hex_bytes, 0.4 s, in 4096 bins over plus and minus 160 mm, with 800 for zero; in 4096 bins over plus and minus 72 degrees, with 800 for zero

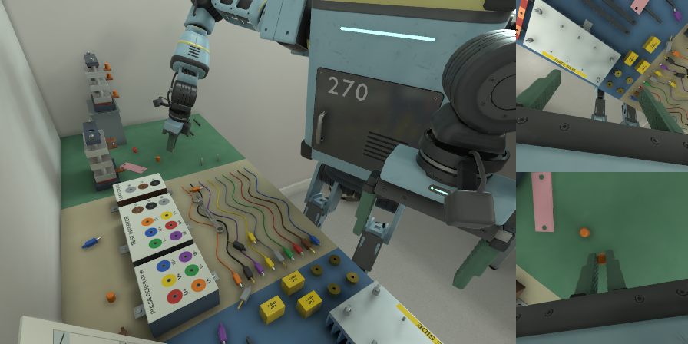R -291 476 839, -34 94 4, 13 0 99, 12. L 199 261 223, 0 100 0, -78 0 63, 110. Base. Camera 529, 2 56 83, 100 -4 0

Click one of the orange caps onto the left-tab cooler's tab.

A2D4BE7E289C7FD655FFD800800800800800800000800800800
